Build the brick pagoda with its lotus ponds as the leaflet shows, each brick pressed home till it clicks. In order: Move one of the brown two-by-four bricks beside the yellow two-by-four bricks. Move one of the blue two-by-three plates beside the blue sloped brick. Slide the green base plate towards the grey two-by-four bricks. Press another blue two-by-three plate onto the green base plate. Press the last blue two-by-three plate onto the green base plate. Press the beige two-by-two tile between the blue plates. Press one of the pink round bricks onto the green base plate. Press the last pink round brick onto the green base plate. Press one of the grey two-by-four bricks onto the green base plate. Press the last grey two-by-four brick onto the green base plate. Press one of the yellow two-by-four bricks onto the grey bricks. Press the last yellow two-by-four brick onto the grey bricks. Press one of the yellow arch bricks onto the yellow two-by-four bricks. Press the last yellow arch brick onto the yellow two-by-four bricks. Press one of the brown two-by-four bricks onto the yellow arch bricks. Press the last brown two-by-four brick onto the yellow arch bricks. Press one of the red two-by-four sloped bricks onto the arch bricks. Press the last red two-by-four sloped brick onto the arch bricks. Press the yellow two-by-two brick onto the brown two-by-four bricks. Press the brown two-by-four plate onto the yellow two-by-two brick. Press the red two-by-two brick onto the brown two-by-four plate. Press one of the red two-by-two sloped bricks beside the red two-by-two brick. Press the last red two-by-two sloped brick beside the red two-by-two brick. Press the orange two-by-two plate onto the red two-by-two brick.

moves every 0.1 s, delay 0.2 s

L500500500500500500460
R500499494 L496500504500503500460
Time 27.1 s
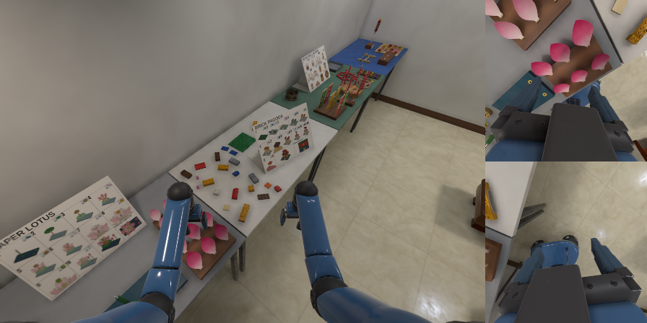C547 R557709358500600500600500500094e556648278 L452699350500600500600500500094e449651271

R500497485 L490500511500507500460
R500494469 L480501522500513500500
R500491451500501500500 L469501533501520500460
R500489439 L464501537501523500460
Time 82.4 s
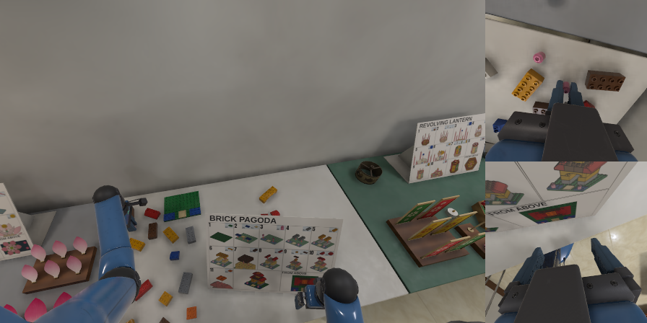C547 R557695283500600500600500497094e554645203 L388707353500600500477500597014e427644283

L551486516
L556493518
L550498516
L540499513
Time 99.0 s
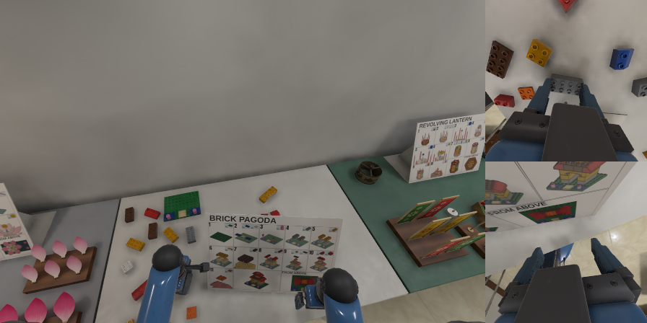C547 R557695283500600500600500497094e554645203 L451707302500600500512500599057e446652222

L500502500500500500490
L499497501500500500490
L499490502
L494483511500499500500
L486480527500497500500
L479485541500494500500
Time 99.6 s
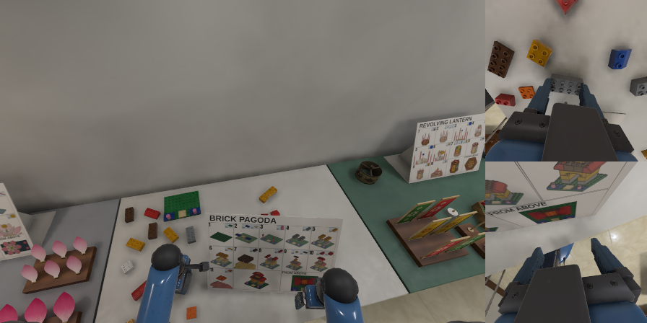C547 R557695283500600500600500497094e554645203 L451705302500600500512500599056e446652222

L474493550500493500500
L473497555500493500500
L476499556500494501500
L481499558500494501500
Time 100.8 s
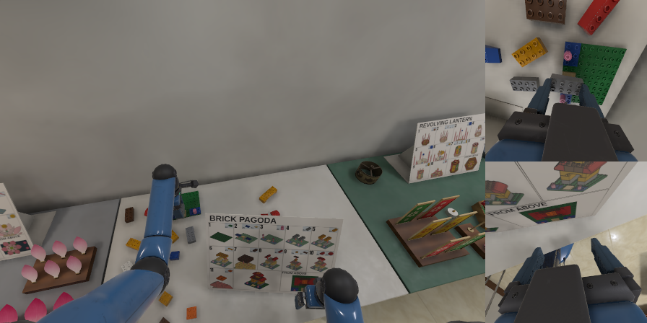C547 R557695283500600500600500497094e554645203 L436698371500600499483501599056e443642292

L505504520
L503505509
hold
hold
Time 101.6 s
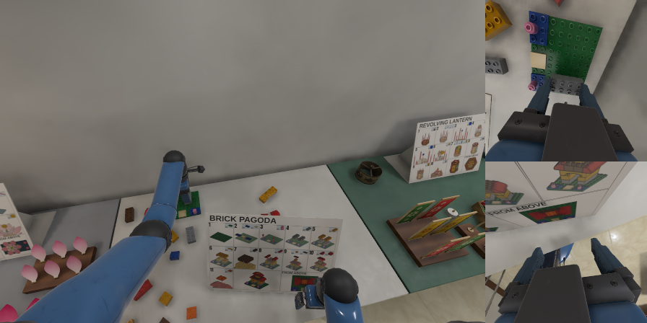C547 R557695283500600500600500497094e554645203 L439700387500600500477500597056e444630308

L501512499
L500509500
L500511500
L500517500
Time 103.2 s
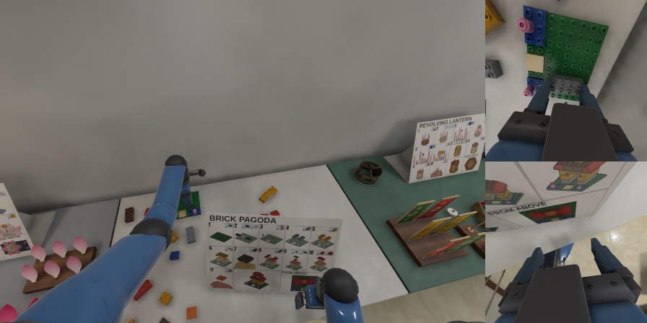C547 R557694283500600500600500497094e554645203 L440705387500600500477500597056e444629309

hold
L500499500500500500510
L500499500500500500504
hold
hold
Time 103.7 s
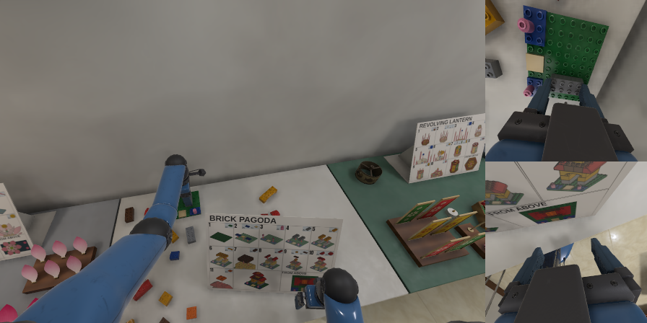C547 R557695283500600500600500497094e554645203 L440705387500600500477500597056e444629309

L500499500
L500494499
L501488496500499501500
L503488484
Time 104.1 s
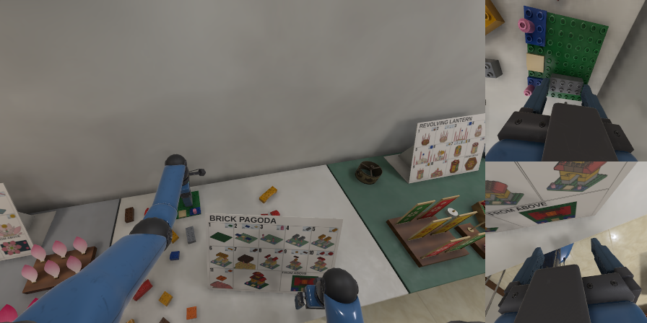C547 R557695283500600500600500497094e554645203 L440705387500600500477500597060e444629309

L507491469500498500500
L510495455500497500500
L512498446499497500500
L512499445499496500500
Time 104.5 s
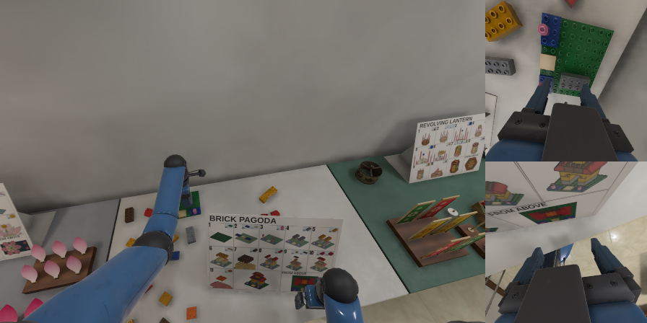C547 R557695283500600500600500497094e554645203 L441700380500600500476499597060e445636300

L511499448499496500500
L510501455
L508502465500498499500
L505504477
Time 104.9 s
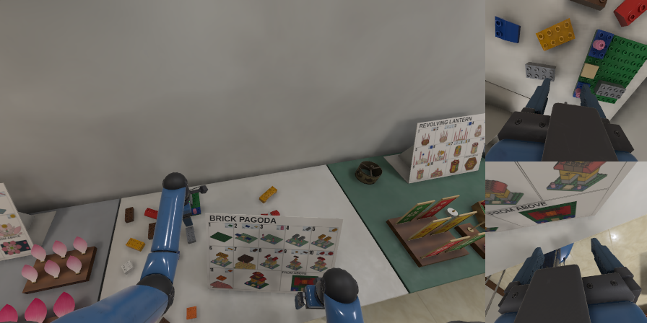C547 R557695283500600500600500497094e554645203 L446699357499600500470500595060e447649278

L503505487499499500500
hold
L500501499
hold
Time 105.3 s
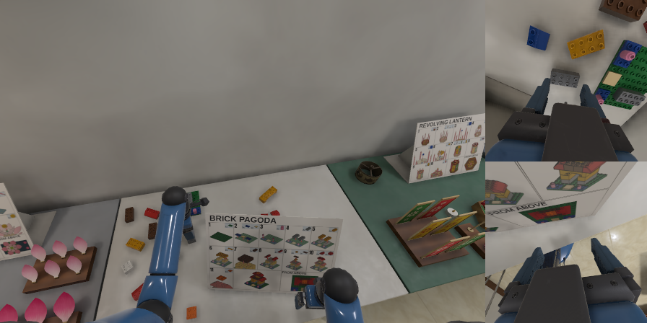C547 R557695283500600500600500497094e554645203 L449700346500600500468500595060e448652267

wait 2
L500500500
hold
L501501500
hold
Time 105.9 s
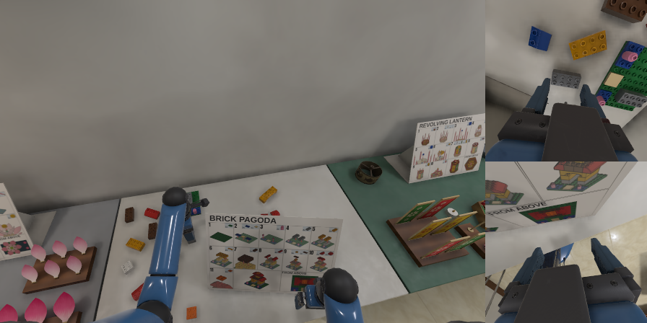C547 R557695283500600500600500497094e554645203 L449700346500600500468500595060e448652267

hold
hold
L499507499
L499514499500501500500
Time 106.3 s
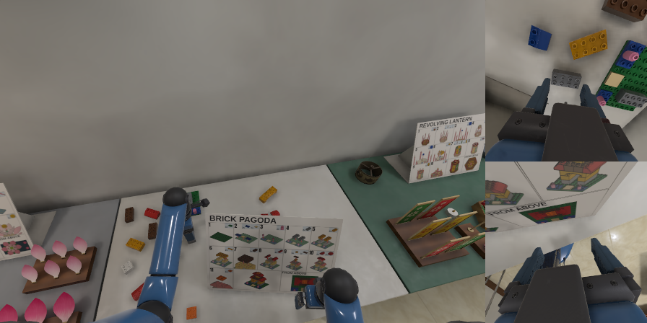C547 R557695283500600500600500497094e554645203 L449701346500600500468500595060e448652267

L500514499
L500511500
L500507500
hold
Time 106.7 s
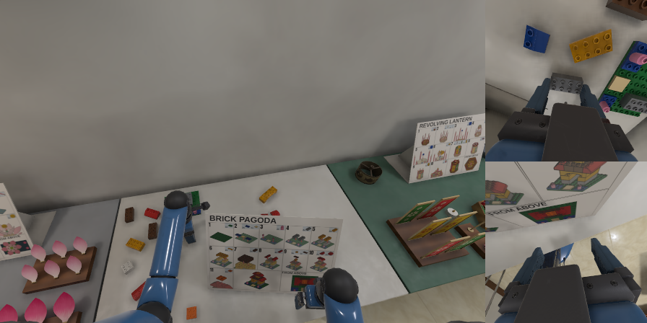C547 R557695283500600500600500497094e554645203 L449706345500600500469500595060e448652266

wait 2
L500502499500500500460
L500502499500500500460
L500502499500500500460
hold
L500502500500500500490
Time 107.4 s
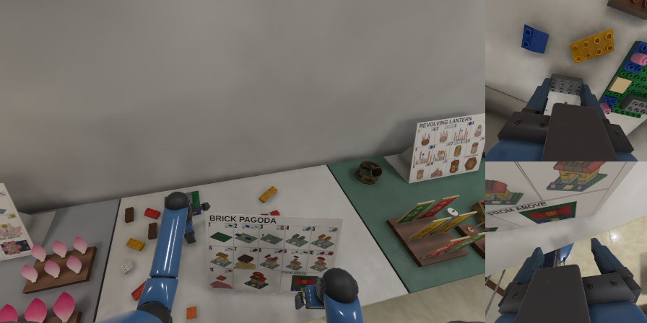C547 R557695283500600500600500497094e554645203 L449707346500600500469500595060e448653266

L500502500500500500490
L499498500500500500490
L499491501
L494484509500501500500
L485480523
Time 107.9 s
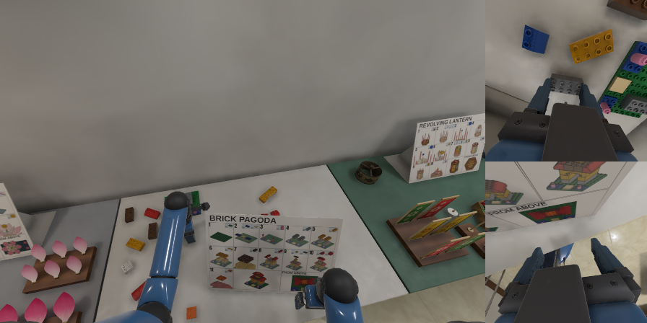C547 R557695283500600500600500497094e554645203 L449706345500600500469500595056e448653266

L477483536500502500500
L471490545500503500500
L469496548500503500500
L469498548500503500500
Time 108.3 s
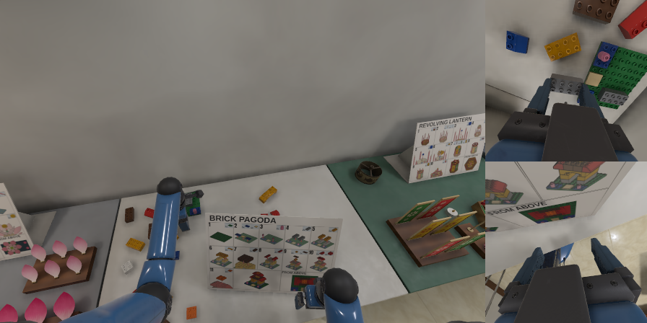C547 R557695283500600500600500497094e554645203 L441699358500600500472500596056e446650276

L472499543501503501500
L477499535501503501500
L484501525
L490504515
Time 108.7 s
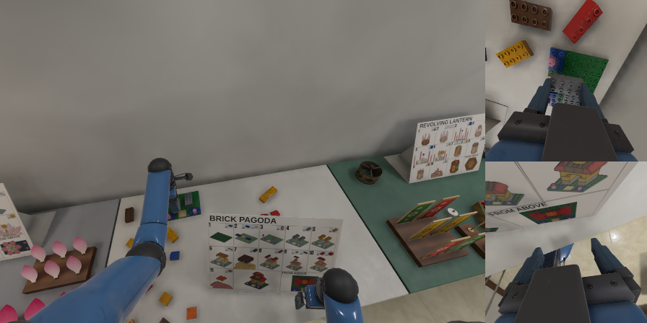C547 R557695283500600500600500497094e554645203 L428698377500600499476501597056e441639296

L496504507
hold
L500500500
hold
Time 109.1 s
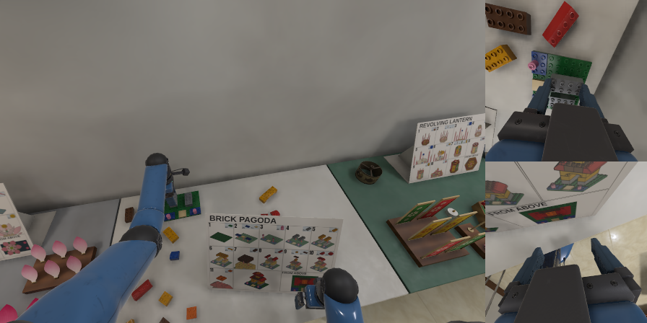C547 R557695283500600500600500497094e554645203 L424700383500600500477500597056e438632305

hold
L500507500
L501513500
L501512500500501500500
L500508500
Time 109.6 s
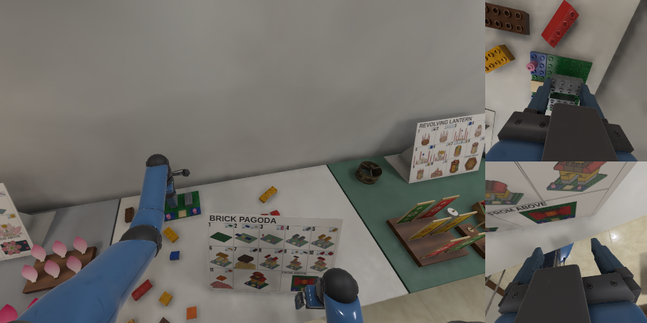C547 R557695283500600500600500497094e554645203 L424702383500600500477500597056e438632305

L500511500
L500517500
L500518499
L500514499
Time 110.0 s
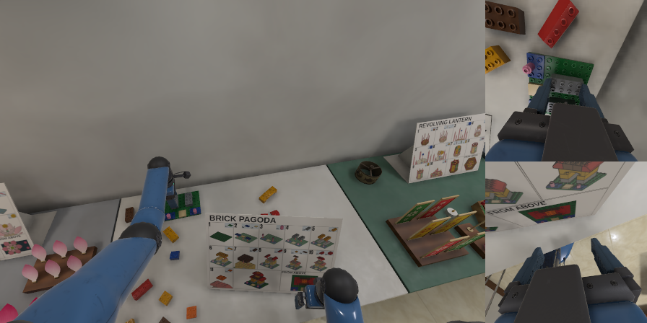C547 R557695283500600501600500497094e553645204 L424705385500600500478500598056e437630307

L500507499
L500501499
L500499499
hold
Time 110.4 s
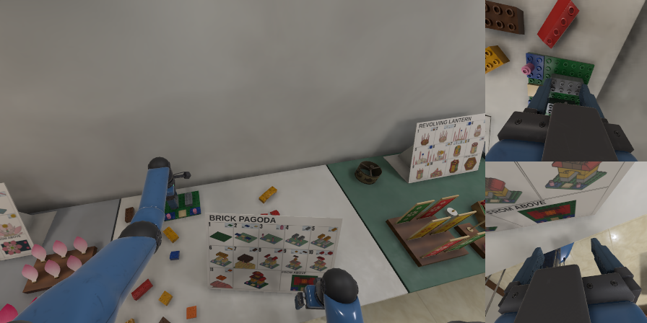C547 R557695283500600500600500497094e554645203 L424705384500600500478500598056e437630307

hold
hold
hold
hold
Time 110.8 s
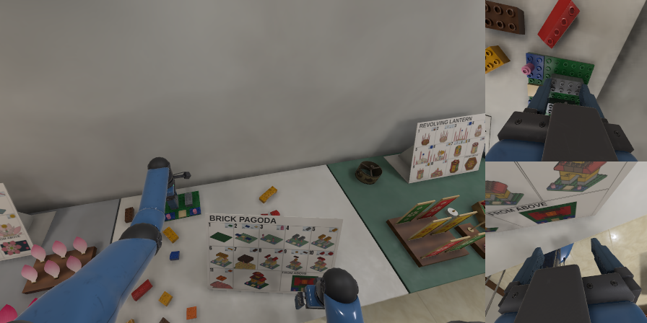C547 R557694283500600500600500497094e554645203 L424705383500600500478500598056e437631306

hold
L500498500
hold
L500499500
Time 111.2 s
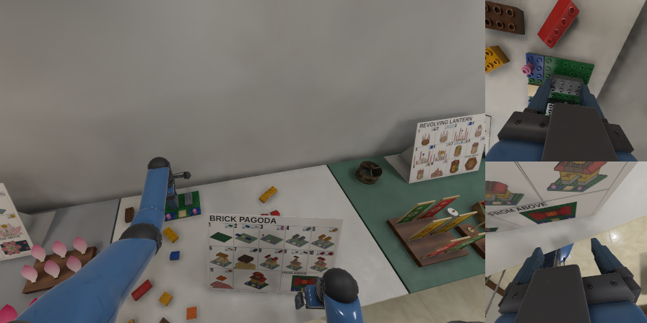C547 R557695283500600500600500497094e554645203 L425705383500600500478500598056e438631306

hold
L500500500500500500510
L500500500500500500504
hold
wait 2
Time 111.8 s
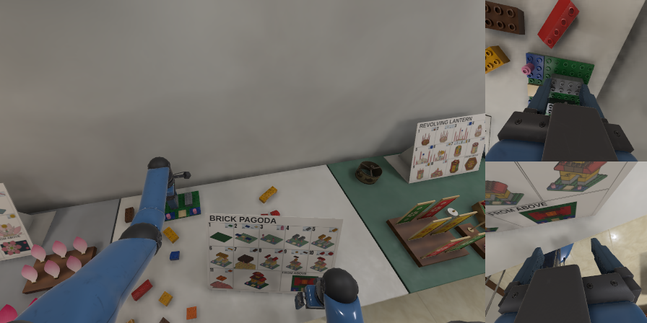C547 R557695283500600500600500497094e554645203 L424705383500600500478500597056e438631306

hold
L499495499500499499500
L498488497500498499500
L492487486500492500500
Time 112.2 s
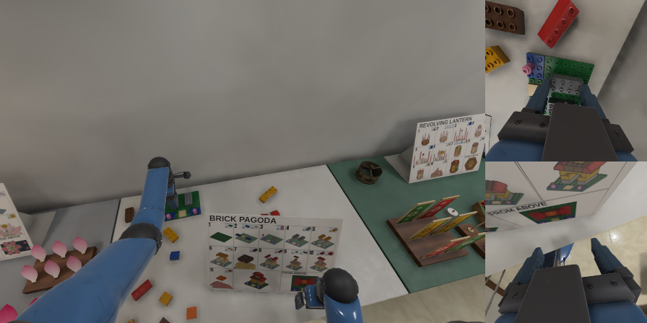C547 R557695283500600500600500497094e554645203 L424705383500600500478500598060e438631306

L482491469500481500500
L472495454500472500500
L467497445500467500500
L465499442500465500500
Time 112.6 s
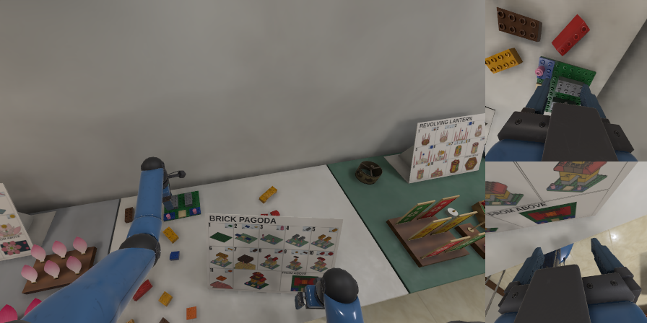C547 R557695283500600500600500497094e554645203 L420700377500600500463500593060e436637298

L465500441499464500500
L468500446499466500500
L472500453499471500500
L479502465499479500500
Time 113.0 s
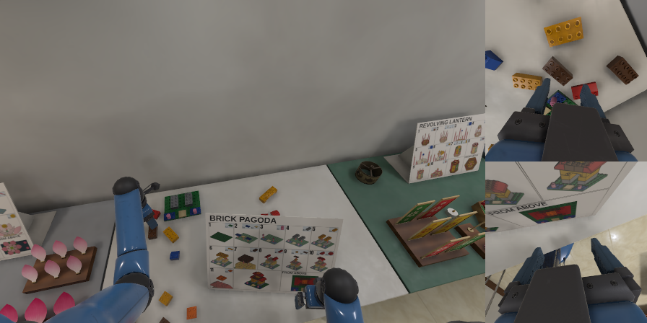C547 R557695283500600500600500497094e554645203 L405699352500600501422500563060e435648278

L487505478499487500500
L494505490499493501500
L498503497
L500501499500500500500
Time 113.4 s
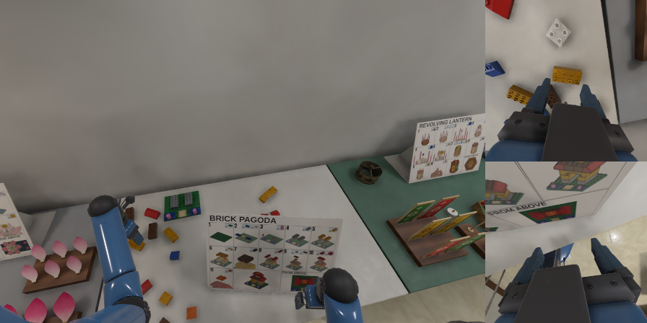C547 R557695283500600500600500497094e554645203 L396700337501600500406501534060e435651268

L500500500
hold
L500503500
L501510499
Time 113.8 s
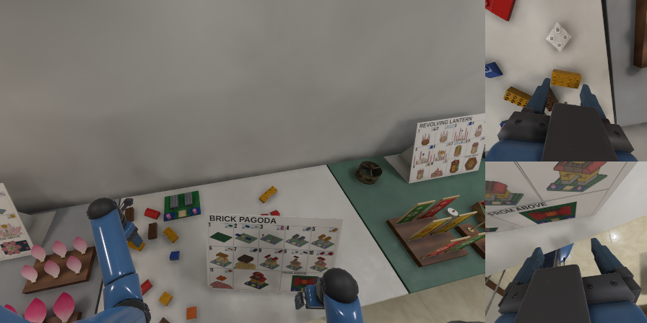C547 R557695283500600500600500497094e554645203 L395701336500600500405500532060e435651267

L501514499
L500514499
L500510499
hold
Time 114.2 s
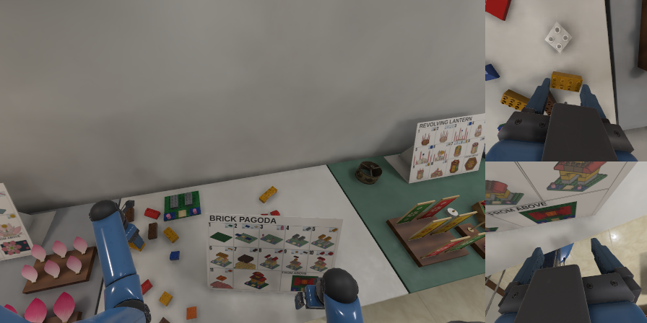C547 R557695283500600500600500497094e554645203 L396704336500600500405500532060e435651267

hold
L500501500500500500460
L500501500500500500460
L500501500500500500460
hold
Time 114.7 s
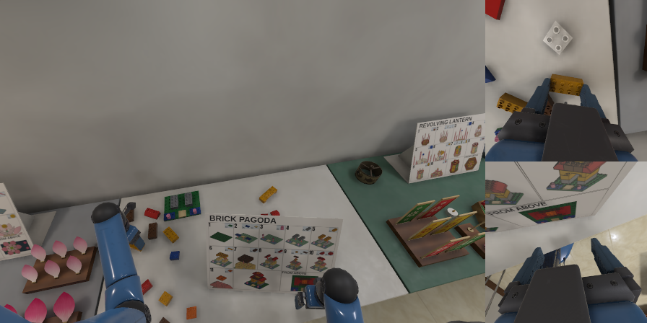C547 R557695283500600500600500497094e554645203 L396707336500600500405500532060e435652266

L500501500500500500490
L500501500500500500490
L500500500500500500490
L500494501
L502486503500502500500
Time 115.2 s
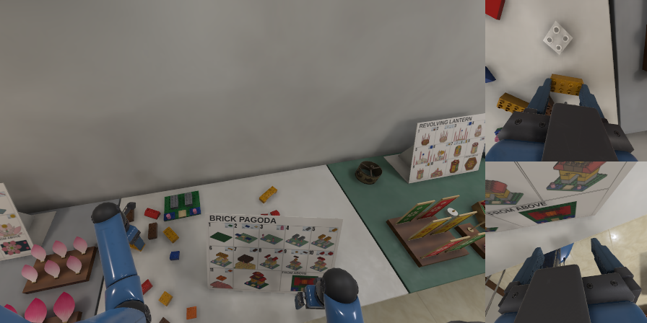C547 R557695283500600500600500497094e554645203 L396707336500600500405500532056e435652266

L508476514500509500500
L515472526500516500500
L523478538500523500500
L528487547500528500500
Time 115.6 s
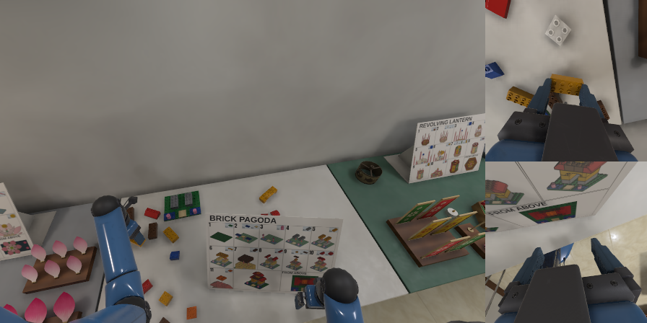C547 R557695283500600500600500497094e554645203 L398699340500600500409500541056e435651268

L530493550500530500500
L530496550500531499500
L529497549501530499500
L527497546501528500500
